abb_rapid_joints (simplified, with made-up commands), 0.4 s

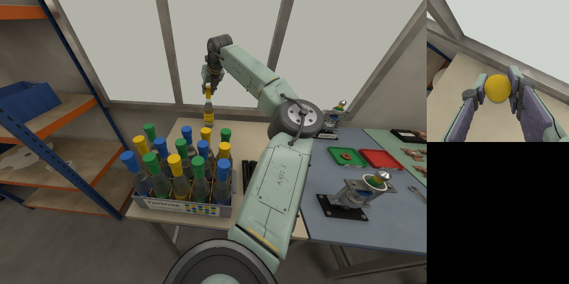R joints 32 108 -79 68 -84 72 14, 942 111 219, 51 26 -82, 45 -89 0, 30. Torso joints 610. Base. Head 6 42. Camera 239 9 506, 74 8 -67, 11 -99 0
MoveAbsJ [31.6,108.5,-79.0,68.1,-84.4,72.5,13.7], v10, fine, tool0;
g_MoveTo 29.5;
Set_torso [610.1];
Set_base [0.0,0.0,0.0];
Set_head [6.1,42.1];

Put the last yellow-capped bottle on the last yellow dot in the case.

MoveAbsJ [30.5,111.6,-77.0,64.9,-82.3,75.6,11.9], v100, fine, tool0;
g_MoveTo 0.5;
Set_base [-0.2,0.2,0.0];
Set_head [6.0,42.0];
